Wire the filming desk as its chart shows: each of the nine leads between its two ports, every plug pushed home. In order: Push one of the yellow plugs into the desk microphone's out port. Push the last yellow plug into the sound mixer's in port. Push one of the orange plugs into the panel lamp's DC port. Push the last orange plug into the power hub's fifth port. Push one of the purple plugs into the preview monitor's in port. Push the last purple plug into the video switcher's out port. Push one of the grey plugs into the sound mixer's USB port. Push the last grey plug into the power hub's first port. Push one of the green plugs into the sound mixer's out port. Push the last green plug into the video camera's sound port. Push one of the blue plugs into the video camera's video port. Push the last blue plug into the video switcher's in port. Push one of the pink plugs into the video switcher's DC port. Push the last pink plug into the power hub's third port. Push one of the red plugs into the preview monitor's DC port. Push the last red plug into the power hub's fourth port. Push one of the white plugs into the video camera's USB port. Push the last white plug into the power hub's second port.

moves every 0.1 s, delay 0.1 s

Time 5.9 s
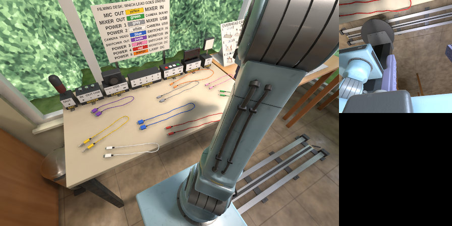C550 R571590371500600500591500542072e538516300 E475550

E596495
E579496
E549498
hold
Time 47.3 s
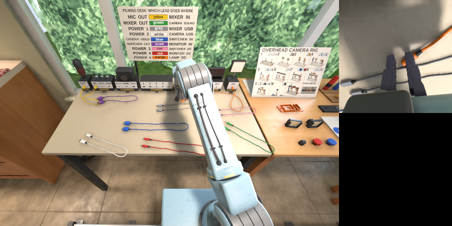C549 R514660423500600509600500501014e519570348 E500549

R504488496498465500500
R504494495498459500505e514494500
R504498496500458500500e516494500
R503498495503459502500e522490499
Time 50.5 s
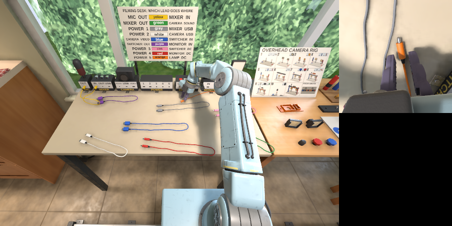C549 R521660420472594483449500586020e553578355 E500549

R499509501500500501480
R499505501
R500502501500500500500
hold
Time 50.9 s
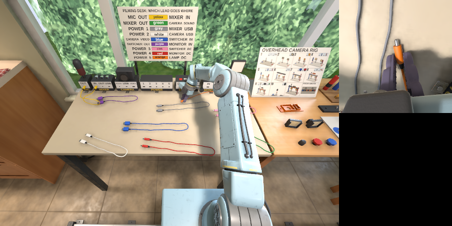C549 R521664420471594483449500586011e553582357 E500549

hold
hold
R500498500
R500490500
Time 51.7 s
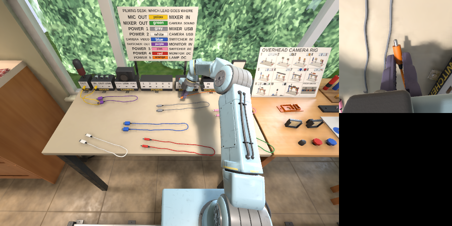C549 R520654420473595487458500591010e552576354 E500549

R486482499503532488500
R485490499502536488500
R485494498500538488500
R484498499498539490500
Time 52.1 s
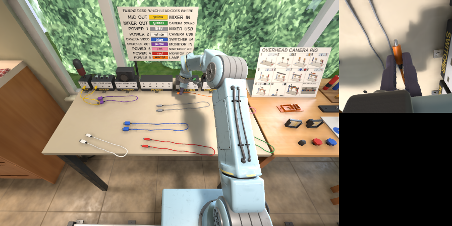C549 R514647419487599500507501600010e541563348 E500549

R483500501498540492500
R482501505500542497500
R482502508503542503500
R484504510506540506500
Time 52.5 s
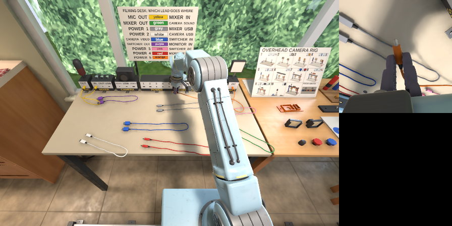C549 R506647421496600504564500577010e527562346 E500549

R484505511509539506500
R484507512511537505500e474499492
R485509513512535505500
R487513519511530503500
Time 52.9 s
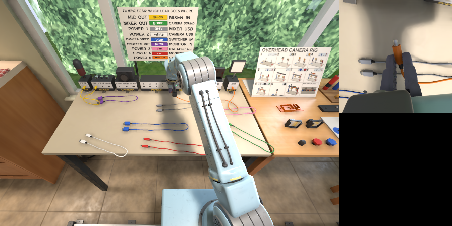C549 R500649425494598519594499535010e518563344 E500549

R491515525509524501500
R494513524506514500500
R498509518
R501504510
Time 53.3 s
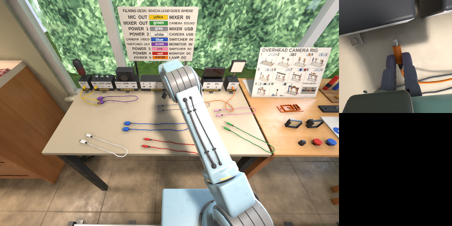C549 R496655435500594533600500500010e509571345 E500549

hold
hold
hold
hold
R500500503
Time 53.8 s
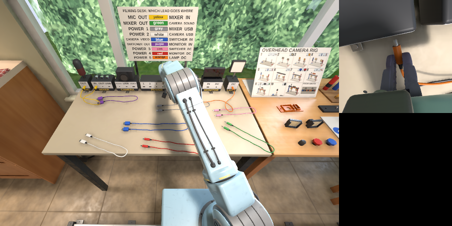C549 R496656437500594533600500500010e509574346 E500549

R500500505
R501500505500501501500
R500499505
R500500505500500500500
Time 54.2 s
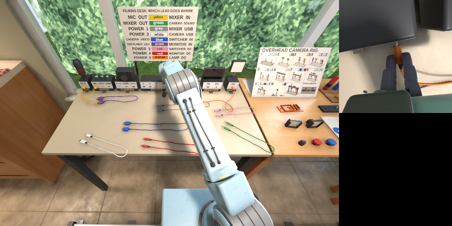C549 R496656438500594533600500499010e509575347 E500549

R500500505
R500500505
R500500506
R500501507
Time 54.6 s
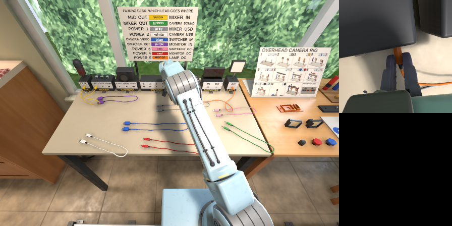C549 R496656440500594533600500499010e510577349 E500549

R500501508
R500501509
R500501508
R500501507
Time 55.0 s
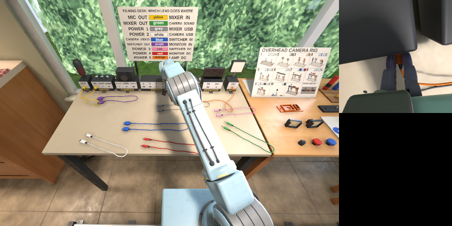C549 R496656442500595532600500499011e510580350 E500549

hold
hold
R500500504
R500501502502499500510
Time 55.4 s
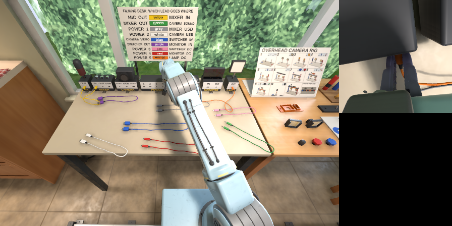C549 R496656442500595532600500499010e510580350 E500549

hold
R500501501
hold
R500499499
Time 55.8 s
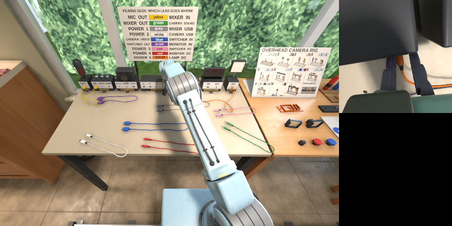C549 R496656442500594533600500500021e510579349 E500549

R499493496
R498485492
R498479484
R500478478
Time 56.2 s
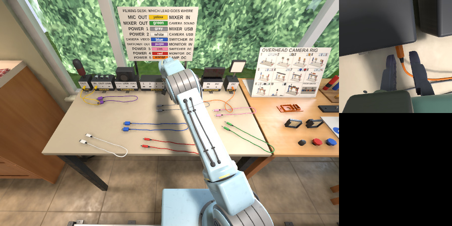C549 R496652439500594533600500500021e510576348 E500549

R500482480
R500489485
R500496492
hold
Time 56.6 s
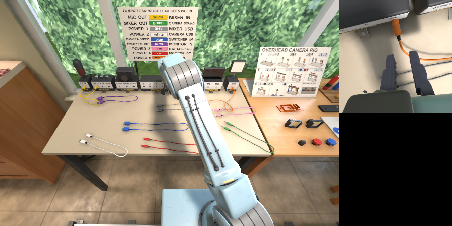C549 R496645431500594534600500500021e509564341 E500549

hold
hold
B500501500
B500505500
B500512500
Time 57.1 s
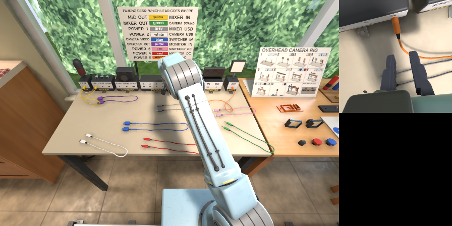C549 R496645431500594533600500500021e509564340 E500549

B500521500
B500530500
B500538500
B501544500
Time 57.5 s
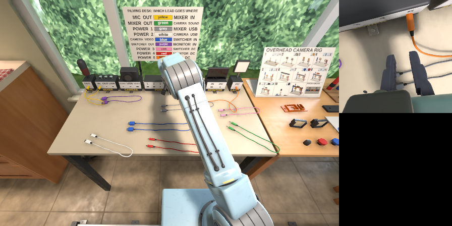C549 R496645431500594533600500500021e509564341 E500549

B501550500
B500556500
B500560500
B500563499
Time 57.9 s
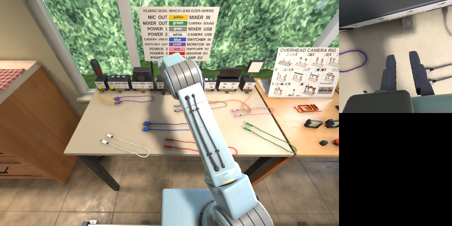C549 R496645431500594533600500500021e509564341 E500549

B500566499
R500499500 B501567500
B501566500
B500566500
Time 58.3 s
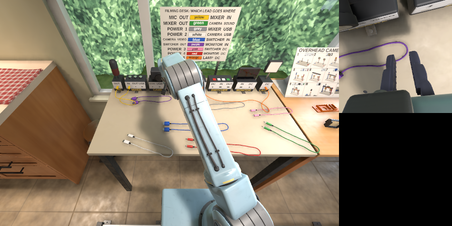C549 R496645431500594533600500500021e509564341 E500549

B500564500
B500560500
B500555499
B501550499
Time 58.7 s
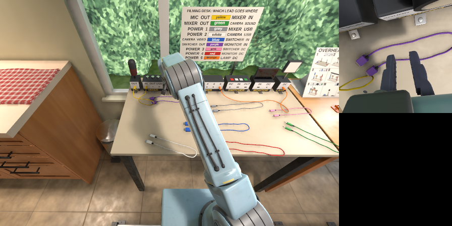C549 R496645431500594533600500500021e509564340 E500549

B501544500
B500536500
B499528500
B500521500
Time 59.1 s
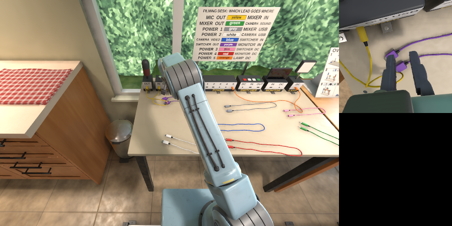C549 R496645431500594533600500500021e509563341 E500549

B501513500
hold
hold
hold
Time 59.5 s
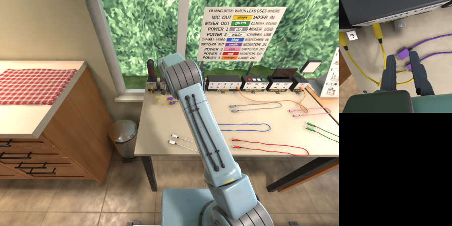C549 R496645431500594533600500500021e509564341 E500549

hold
hold
hold
R500501497498495500500
R500502494496489500503
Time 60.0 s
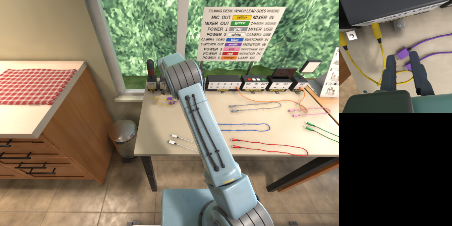C549 R496645431500594533600500500021e509564340 E500549

R502503491494483499500
R502504488491476498505
R503505487490471497500
R504506486491466497503
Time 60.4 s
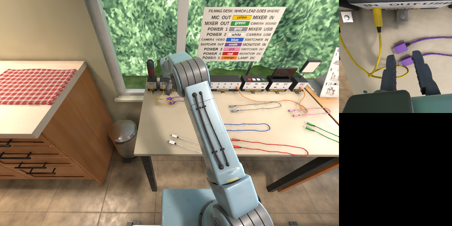C549 R496646427494597524597500525026e515563342 E500549

R503506486493463497500
R504507487496461498500
R504507491500460500500
R504506494502460503500
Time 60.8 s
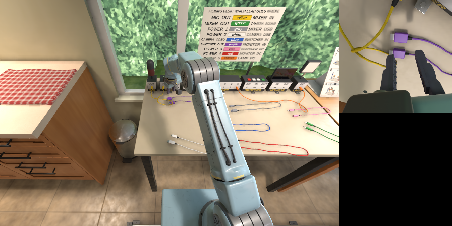C549 R498649421490599509569501572029e523563345 E500549

R503506499503463507500
R503506503503466510500
R503505505502470511500
R503505504501475510500
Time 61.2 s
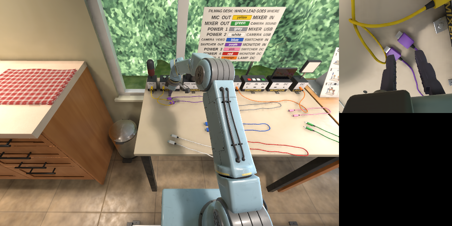C549 R499651421477597504519500598029e535566349 E500549

R503506500501484507500
R504506496500492504500
R502504496500497501500
R501502499500499500500
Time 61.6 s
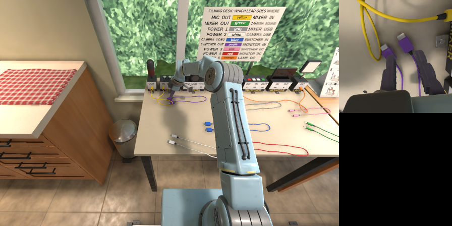C549 R500654421467594497492500600029e543571352 E500549

R500500500
hold
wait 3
R501500500
hold
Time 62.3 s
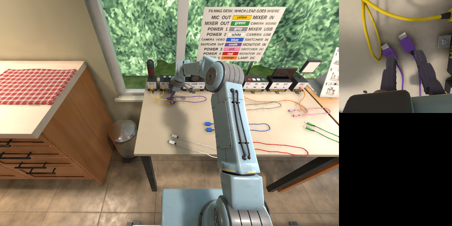C549 R501654420467594497491500600029e543571352 E500549

hold
hold
R503502496500494500500
R506505491500487500500
R509508487500481500500
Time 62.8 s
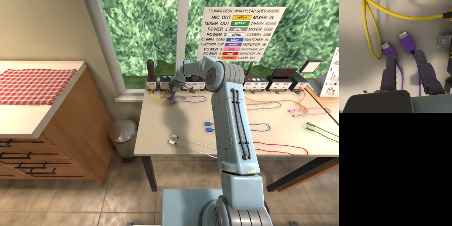C549 R501654420467594496488500599029e544571352 E500549

R509509485500479500500
R507513489499484500500
R504516495499492500500
R501516497500497500500
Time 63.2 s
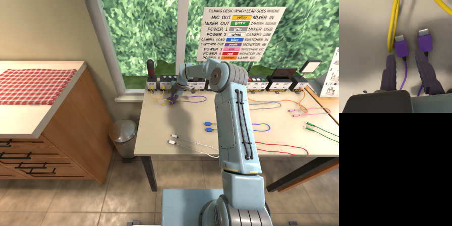C549 R505659414469594487462500592029e547573353 E500549

R501511497
R503506492
R506501488500500500514
R505492490
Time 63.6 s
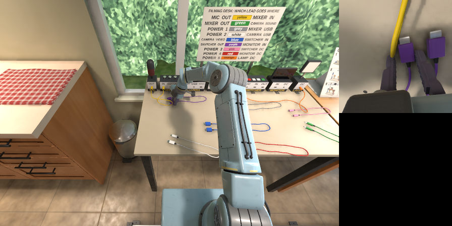C549 R506664412469594486459500591029e549574354 E500549

R501486497500500500516
R493488512
R488494524
R488504523
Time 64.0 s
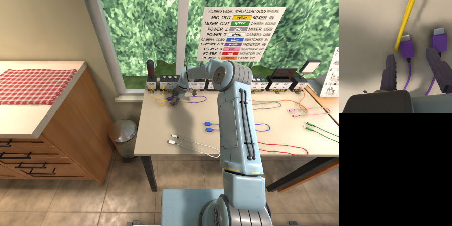C549 R506659412469594487459500591045e549572353 E500549

R492510515
R497512507
R499511502500500500460
R500510500500500500460
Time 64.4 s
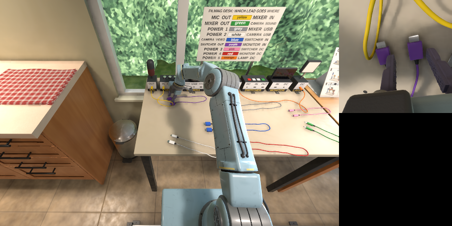C549 R502662419469594486459500591045e544580356 E500549

R500510500500500500460
R500510500
hold
hold
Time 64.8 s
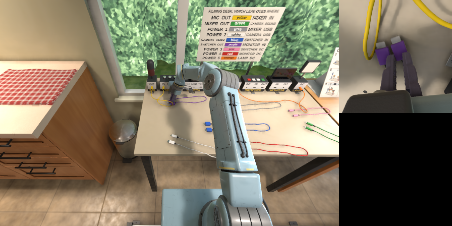C549 R502662420469594486459500591007e544581357 E500549

hold
hold
hold
hold
R500502499499500500510
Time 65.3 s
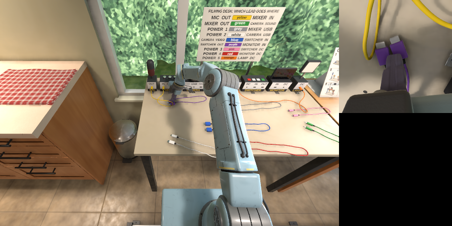C549 R502662420469594487459500591000e544580357 E500549

R500494499499500500524
R500487499
R500483500501500500500
R500490500
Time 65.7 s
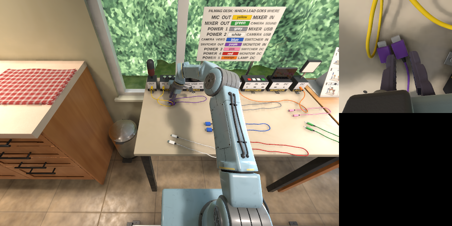C549 R502659419469594486459500591028e544579356 E500549

hold
hold
hold
R503501499501500497484
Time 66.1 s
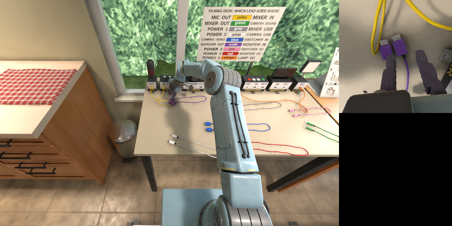C549 R502656419469594486459500591030e544577355 E500549

R507502497502500495500
R511503495503499493500
R514505494504499491500
R513506494504500491500
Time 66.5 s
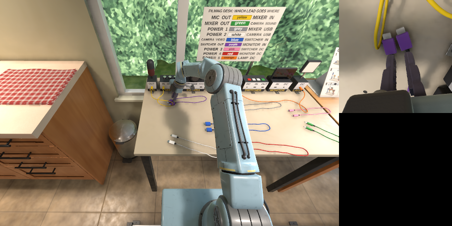C549 R506658417477597489458500591014e544574354 E500549

R512508494504500492500
R507511497
R502513499
R500512501500500499500
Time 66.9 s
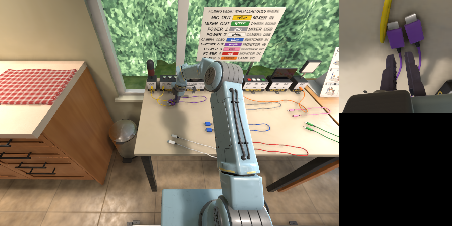C549 R510661416486599494458500591014e543570352 E500549

R499509501
hold
hold
R500500500500500500486
